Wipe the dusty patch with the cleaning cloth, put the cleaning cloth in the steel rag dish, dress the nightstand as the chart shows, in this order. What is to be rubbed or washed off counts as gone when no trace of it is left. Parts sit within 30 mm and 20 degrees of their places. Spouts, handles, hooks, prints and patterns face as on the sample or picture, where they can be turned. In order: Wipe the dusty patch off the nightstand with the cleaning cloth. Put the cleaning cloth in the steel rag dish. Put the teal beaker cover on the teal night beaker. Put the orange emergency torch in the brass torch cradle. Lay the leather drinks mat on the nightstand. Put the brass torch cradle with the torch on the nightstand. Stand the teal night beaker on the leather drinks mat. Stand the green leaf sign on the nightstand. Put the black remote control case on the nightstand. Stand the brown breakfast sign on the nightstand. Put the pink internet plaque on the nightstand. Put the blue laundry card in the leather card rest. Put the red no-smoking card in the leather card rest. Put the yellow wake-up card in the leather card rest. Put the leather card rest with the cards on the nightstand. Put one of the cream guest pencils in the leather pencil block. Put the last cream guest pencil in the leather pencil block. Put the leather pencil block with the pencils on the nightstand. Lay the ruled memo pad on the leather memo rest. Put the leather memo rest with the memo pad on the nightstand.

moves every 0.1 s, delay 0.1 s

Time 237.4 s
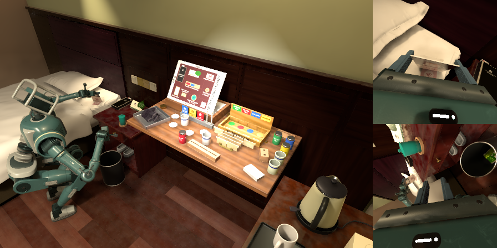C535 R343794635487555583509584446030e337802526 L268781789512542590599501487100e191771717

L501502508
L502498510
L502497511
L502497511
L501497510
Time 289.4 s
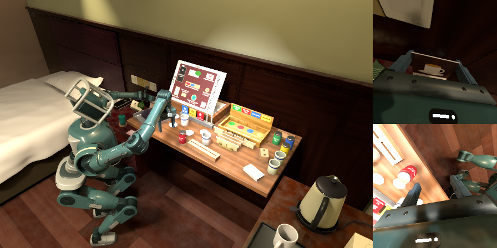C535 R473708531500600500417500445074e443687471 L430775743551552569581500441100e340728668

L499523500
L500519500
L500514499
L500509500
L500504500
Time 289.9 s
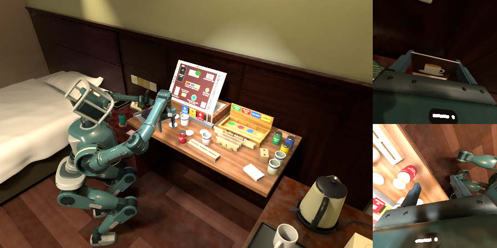C535 R473708531500600500417500445074e443687471 L429785743550552569581500441100e342730668

L500501500
hold
hold
L500501500500500500510
hold
hold
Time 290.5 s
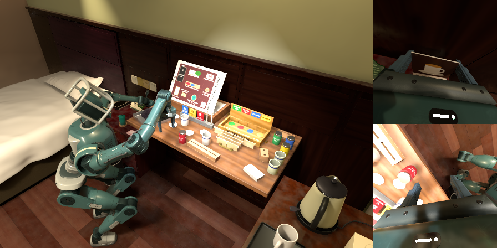C535 R473708531500600500417500445074e443687471 L429786743551552569581499441110e342730668

hold
L499497499
L497491497
L495481493
L493472489
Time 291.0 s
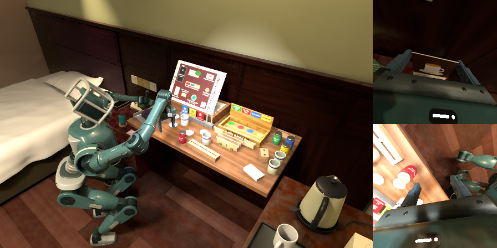C535 R473708531500600500417500445074e443687471 L428782741550552569581500441110e340729668

L494466485500501501500
L499465481500504502500
L506464476499508503500
L513463472498512504500
L518460468497514505460
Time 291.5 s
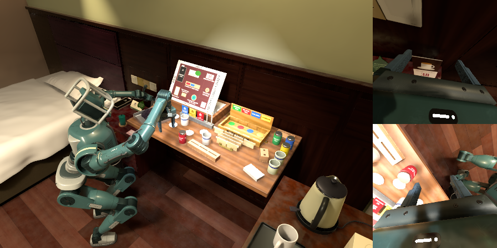C535 R473708531500600500417500445074e443687471 L430761728556556561572502431110e331725666

L520459465497515505460
L519458465497516505460
L519458465497516505460
L519459464497516506460
L519459464497516506460
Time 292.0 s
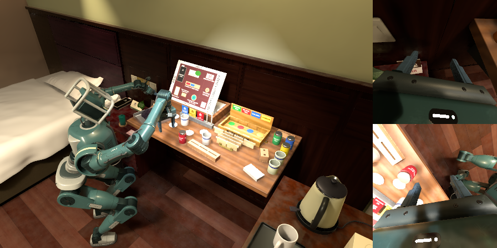C535 R473708531500600500417500445074e443687471 L440739709565565540550504413068e335725667

L519458465497516505460
L519458465497516505460
Re500500500 L518458465498516506461e536492503
L518458464498515506500
L517458464497515505500
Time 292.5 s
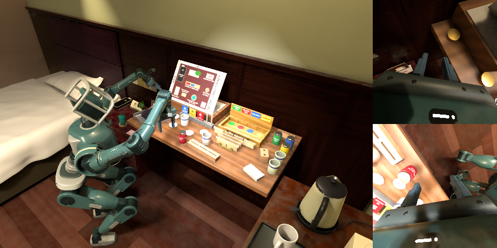C535 R473708531500600500417500445074e443687471 L450716690566573518522504403023e352722668

L518460463497516505500
L519463461498516506500
L521469456499517506500
L523479452499517506500
L524490450500517506500
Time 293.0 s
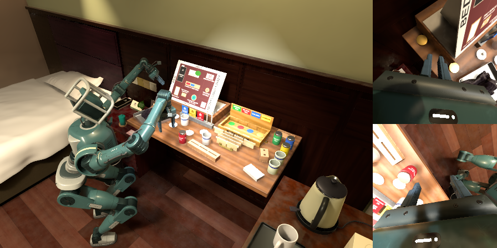C535 R473708531500600500417500445074e443687471 L460701668560580496491501400015e374712664

L525499449501516506500
L525506448502516506500
L525509448502516506500
L525510449502516506500
L525510450501516505500
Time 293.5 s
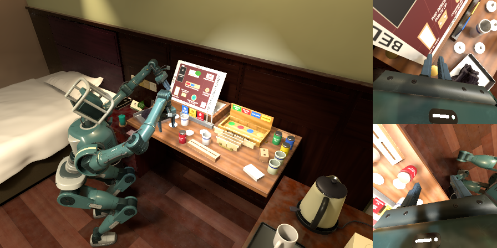C535 R473708531500600500417500445074e443687471 L473704641547586483462502407015e391708655

L524510450501515505500
L523510451502515505500
L522509454502514505500
L517507464501511504500
L511504476501507502500
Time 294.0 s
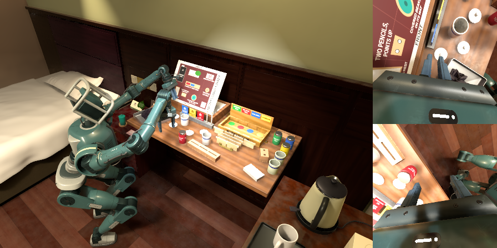C535 R473708531500600500417500445074e443687471 L484709618534591475441500419015e406705641

L506502487501504501500
L503501495
hold
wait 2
R500499500 L500499500
R500495500e500495500 L500495500e498493501
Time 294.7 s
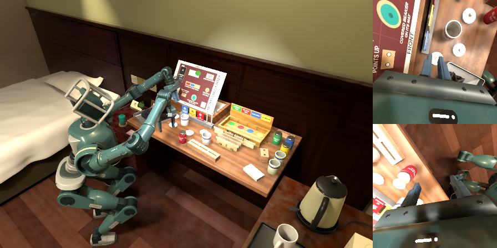C535 R473708531500600500417500445074e443687471 L485709616533591475439500421015e408704639

R500489500e500489500 L500488500e498486501
R500483500e500482500 L499482500e499482501
R500478500e500479500 L500478500e500479500
R500474500e499476502 L500474500e501475498
R500475500e499477502 L500474500e501476498
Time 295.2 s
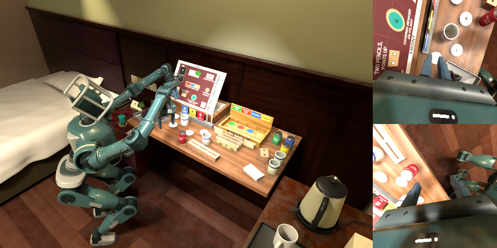C535 R473698531500600500417500445074e443677471 L485699616533591475439500420015e408694638

R500476500e499477501 L500476500e500477498
R500479500e500479500 L500480500e500479500
R500480500e500480500 L500480500e500480500
R500481500e501481500 L500481500e500481501
R500480500e500479500 L500480500e500480500
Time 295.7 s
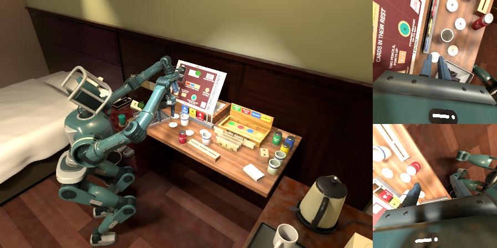C535 R473688531500600500417500445074e442666472 L485688616533591475439500421015e408683638

R500480500e500480500 L500480500e500480501
R500479500e500479500 L500479500e500479500
R500479500e500479500 L500479500e500479500
R500479500e500479500 L500479500e500479500
R500480500e500479500 L500480500e500479500
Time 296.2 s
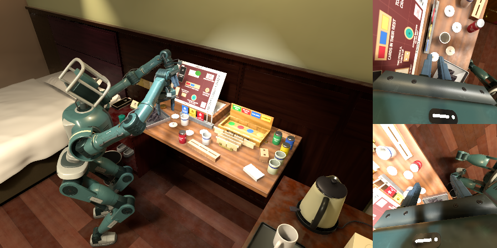C535 R473675531500600500417500445074e442655472 L485676616533591475439500421015e408672638

R500481500e500480500 L500481500e500480500
R500481500e500481500 L500481500e500481500
R500480500e501481500 L500481500e500481500
R500480500e501480500 L500480500e500480500
R500482500e501480499 L500481500e500481501
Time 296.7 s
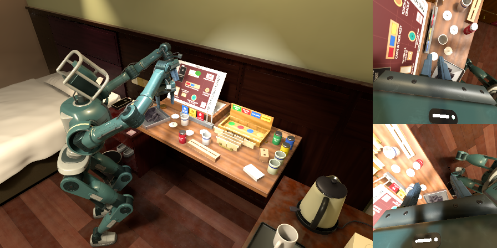C535 R473666531500600500417500445074e442644472 L485667616533591475439500421015e408661638

R500485500e501482497 L500485500e499483503
R500491500e501488498 L500491500e499489503
hold
hold
R500499500
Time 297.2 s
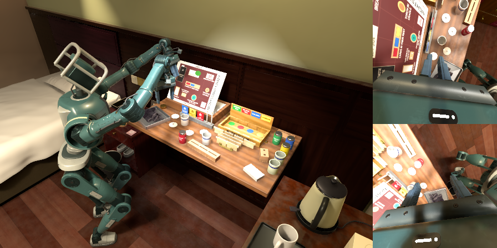C535 R473661531500600500417500445074e443639471 L485662616533591475439500421015e408656639

hold
hold
L502505500
L505513500
L508527501
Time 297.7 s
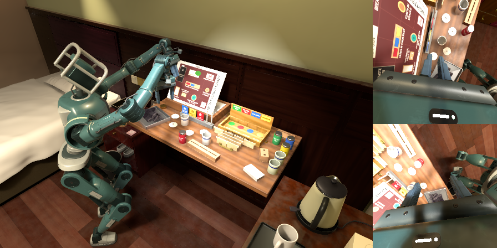C535 R473661531500600500417500445074e443639471 L486663616533591475439500421015e408658639

L511538502
L514547503499501500500
L516551502
L517553503
L516553502
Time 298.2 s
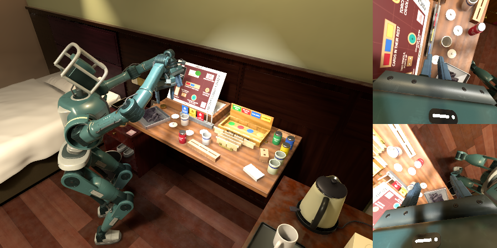C535 R473661531500600500417500445074e443639471 L494688617533591474439500421015e409670642

L515549502
L513542502
L510531502
L506519501
L503508500
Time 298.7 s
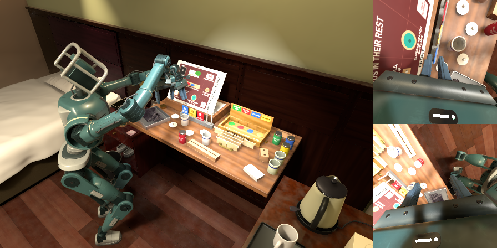C535 R473661531500600500417500445074e443639471 L500707618533591474439500421015e410679641

hold
hold
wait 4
L499499500
hold
hold
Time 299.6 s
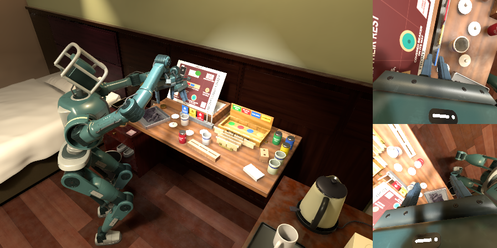C535 R473661531500600500417500445074e443639471 L500708618533591474439500421015e410680641

hold
L498504498500500500503
L496508495
L497516494
L499523495
L501527495
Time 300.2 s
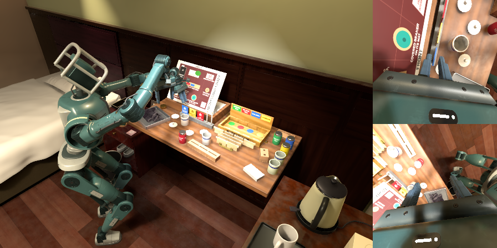C535 R473660531500600500417500445074e443639471 L499713616533591474439500421018e409683643

L503524496
L503519497
L502513499
L501506500
hold
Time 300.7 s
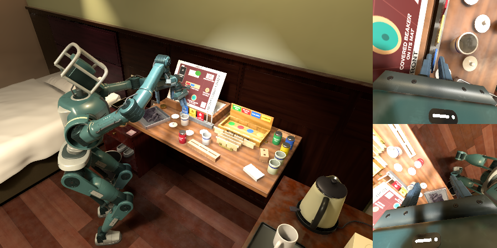C535 R473661531500600500417500445074e443639471 L500723614533591474439500421018e409687642

L500500500
L500500500500499500482
hold
hold
hold
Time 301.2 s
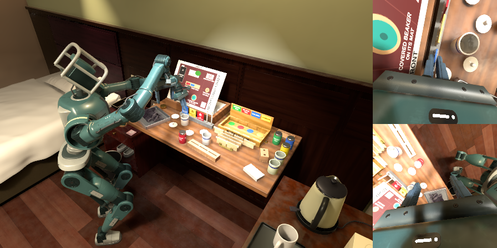C535 R473661531500600500417500445074e443639471 L500723614533591474439500420004e409687642

hold
hold
R500505499 L500494500
R499512497e500501491 L500487500
R499523493e498500483 L500477499
R499532491e496499478 L500470499
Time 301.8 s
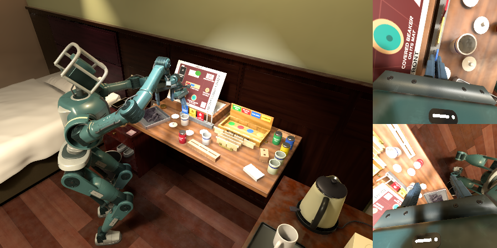C535 R473666530500600499417500445074e442639467 L500718614533591474439500420004e410684642

R499542489e495501476 L499468497
R499547488e498507476 L498470492500499500500
R499549487e502516477 L496476483500497500500
R499549487e503520478 L495482473500495500500
R498549487 L492486462500493500500
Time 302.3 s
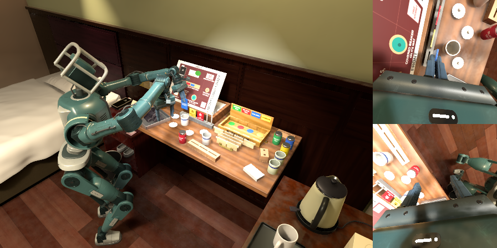C535 R472692523501600500417500445074e442645455 L498703606535591476444500417004e411678640

R498548487 L490486454500491500500
R499544488 L489486451500491500500
R499538490 L489487451500491500500
R499527493 L490488455499492500500
R500516495501500500500 L491489461499493500500
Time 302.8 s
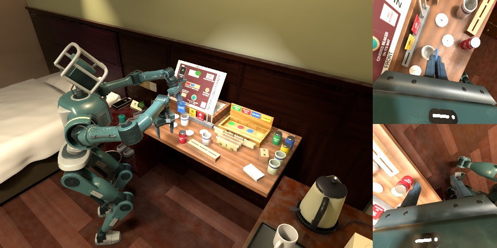C535 R471712518500600500417500445074e443654448 L492696581538590482457500410004e415674634

R500507498 L493492472500494500500
L496495482
L498498492
R500500500
hold
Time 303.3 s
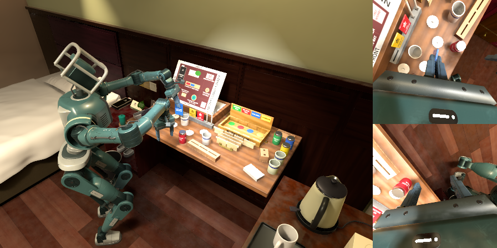C535 R471713517500600500417501445074e443655447 L491695574539591484461500408004e418672630

L500500500500499500500
hold
L500500500500500500500
hold
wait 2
R501500500
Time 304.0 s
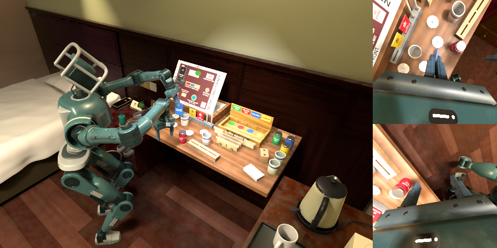C535 R471713517500600500417501445074e443655447 L491695574539590484462500408004e418672630

hold
hold
hold
B503500496
B512498484
L501501500 B524494466
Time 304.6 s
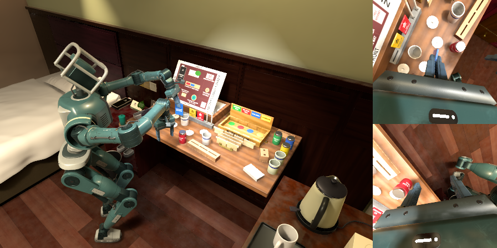C535 R474713514501600500415501447074e444655446 L494694571539590482459500409004e421672629

R502502499500500501500 B536490450
B544488439
B548487433
B548487433
B544488438
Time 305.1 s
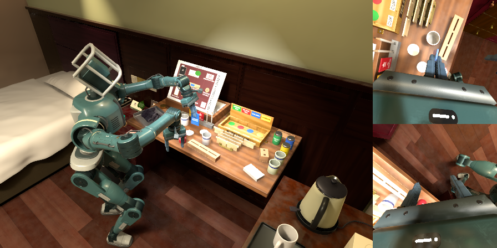C535 R490713487500600500406500466074e446655426 L522695538534591475441500419004e464672610

B536491449
R499499501 B525494464
B512497482
hold
hold
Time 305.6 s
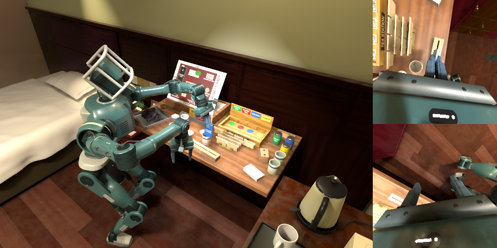C535 R495713472500600500403500477074e445655415 L533695519531591471432500426004e484672596

hold
hold
hold
hold
L499506499
L499514498
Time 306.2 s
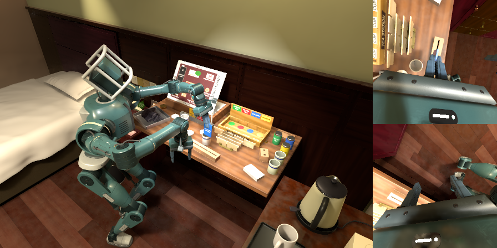C535 R495713472500600500403500477074e445655416 L533695519531590471433500426004e483673597

L499525498
L498531497
L498528498500501500500
L499519499
L500509500
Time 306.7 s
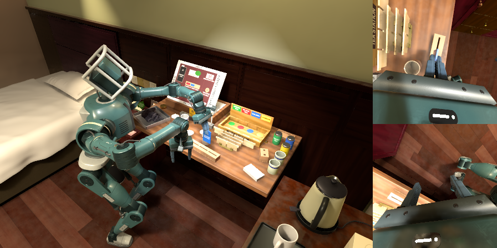C535 R495713472500600500403500477074e445655416 L532708518531591471432500427004e483679598

L500503500
hold
hold
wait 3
L497505499
L493510499500500501500
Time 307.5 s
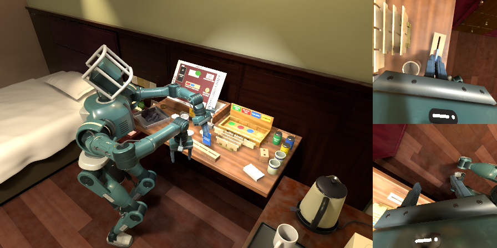C535 R495713472500600500403500477074e445655416 L531710518531591471432500427004e483680598

L491512499
L491511499501501501500
L494511499
L498511499
L500510499
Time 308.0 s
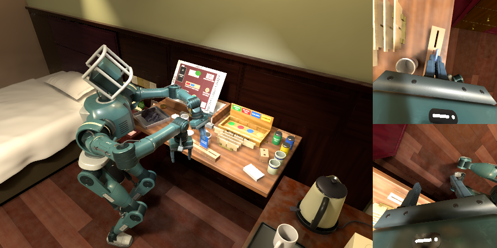C535 R495713472500600500403500477074e445655416 L528716517530591472431500427004e483683599

L500509500
L500509500
L500510500
L500507500
hold
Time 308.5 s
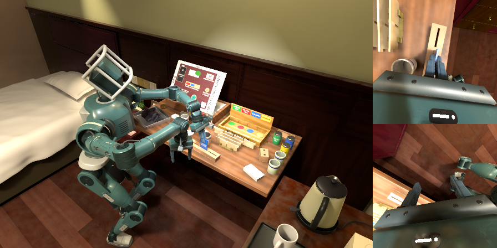C535 R495713472500600500403500477074e445655416 L528720517530591472431500427004e483685600

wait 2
L500503500
L500507500
L500509500
L500508500500500500518
L500505500
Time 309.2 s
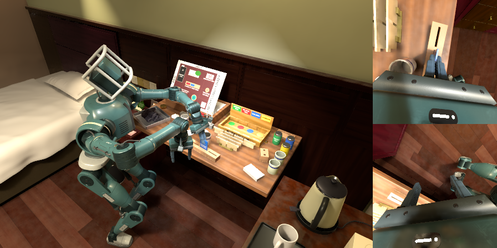C535 R495713472500600500403500477074e445655416 L528723517530591472431500427004e482687600

hold
hold
hold
L499494501
L498486502
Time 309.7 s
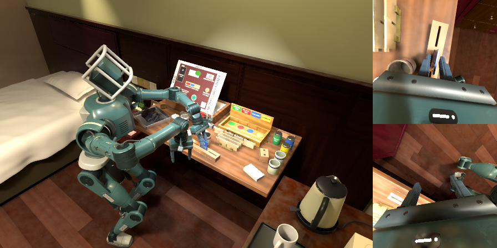C535 R495713472500600500403500477074e445655416 L528724517530591472431500427022e482687600

L497475504
L496469506
L496472513500499500500
L497479522
L498490534500499500500
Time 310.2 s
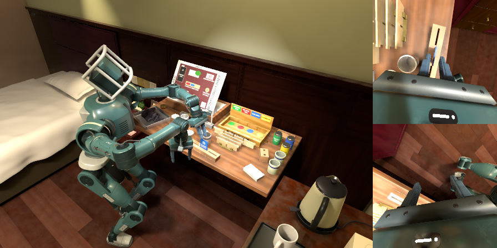C535 R495713472500600500403500477074e445655416 L526710523530591472432500427022e481681605

L499496545500499500496
L498500552500498500500
L498500555500498500500
L499500556500498500500
L499500557500498500500
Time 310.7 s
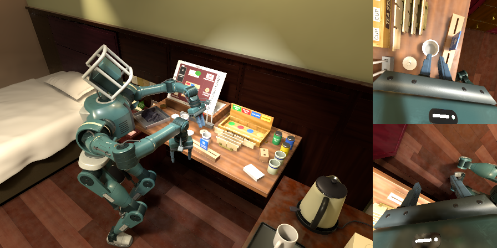C535 R495713472500600500403500477074e445655416 L525709550532591472434500425018e471682626

L499500556500498500500
L498500556500498501500
L498500556500498500500
L499500555500498500500
L499500552
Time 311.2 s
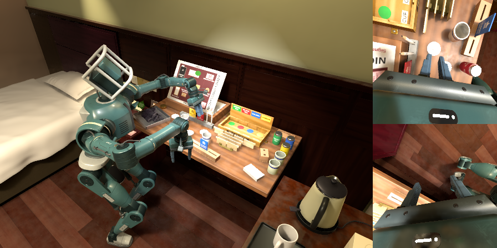C535 R495713472500600500403500477074e445655416 L525709576533591473437500423018e455683643

L499500546500498500500
L499500534
L500499521
L500500509
L500501503
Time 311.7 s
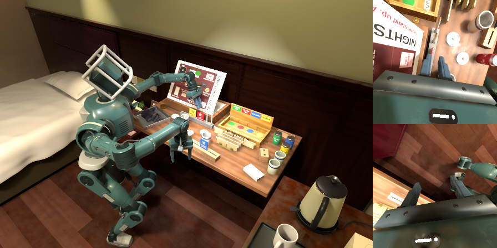C535 R495713472500600500403500477074e445655416 L524709595533590474438500421018e447682649

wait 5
L500500499
hold
hold
hold
L501504500
L502509500501500500500
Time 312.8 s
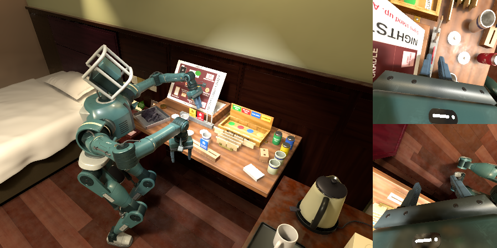C535 R495713472500600500403500477074e445655416 L524709595533591474438500421018e447682649

L503516499
L504521498
L504523497e500502500
L504522497
L503516498
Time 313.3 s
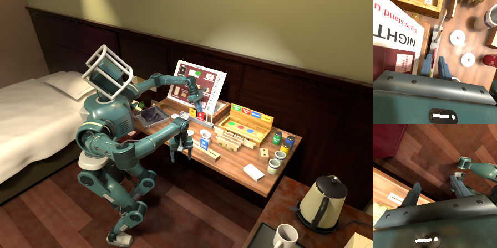C535 R495713472500600500403500477074e445656416 L526720594533591475438501421018e447684649

L501512499
L501506500
hold
hold
L500500500500500500482
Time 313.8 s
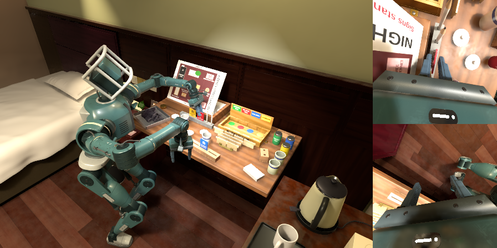C535 R495713472500600500403500477074e445656416 L527723594533591475438501421018e447685648

hold
hold
hold
hold
hold
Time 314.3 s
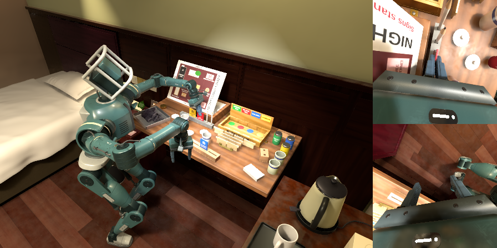C535 R495713472500600500403500477074e445656416 L527723594533591475438501421004e447685648

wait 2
L500493500
L500485500
L500475500
L500469499
L499468495
L497473489
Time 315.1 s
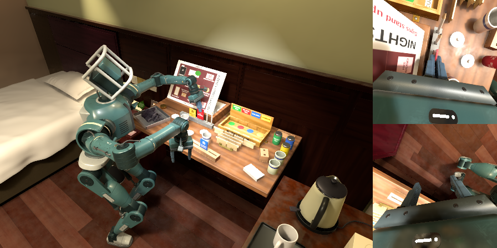C535 R495713472500600500403500477074e445656416 L527710593533591475438501421004e449682647

L495484477500501500500
L493494465500502500500
L491501455500502500500
L489503448500502500500
L488503444500502500500
